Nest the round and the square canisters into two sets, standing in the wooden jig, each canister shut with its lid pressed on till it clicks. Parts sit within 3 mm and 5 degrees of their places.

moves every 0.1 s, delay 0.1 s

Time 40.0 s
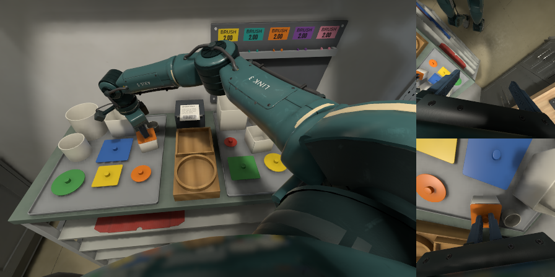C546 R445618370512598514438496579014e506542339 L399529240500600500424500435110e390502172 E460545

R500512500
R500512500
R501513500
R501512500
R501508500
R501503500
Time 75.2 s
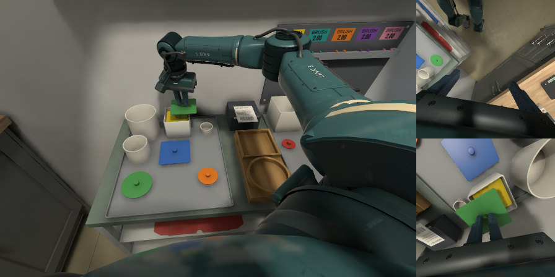C546 R479601393505598517403501523014e540539347 L399529240500600500424500435110e390502171 E460545

hold
R493502498
R486504496500499500500
R483507496
R485510496
R491510497
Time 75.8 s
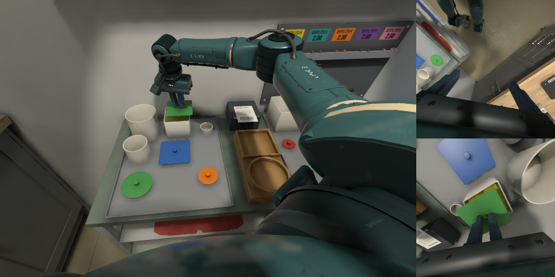C546 R473604392505598516403502523014e535540347 L399529240500600500424500435110e390502172 E460545

R497509499
R500509500
R501509500
R500509501
R500509501
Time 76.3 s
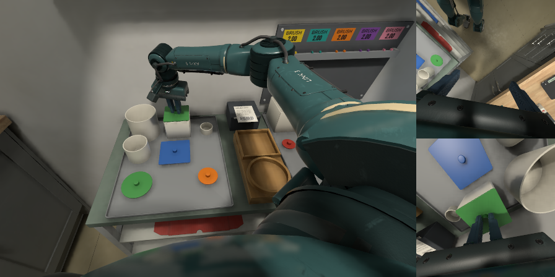C546 R472608391505598517403501523014e534542347 L399529240500600500424500435110e390502172 E460545

R501511500
R501513500
hold
hold
R500508500
R501502500
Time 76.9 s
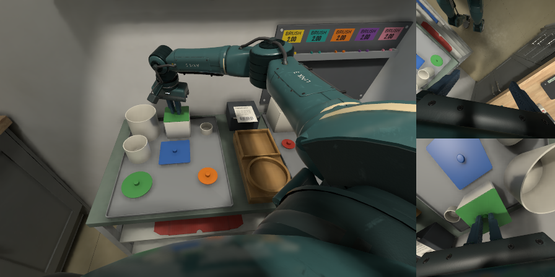C546 R472609392505598518403501523014e533543347 L399529241500600500424500435110e390502172 E460545

R500492500
R500481500
R500470500
R500470499
R499480500
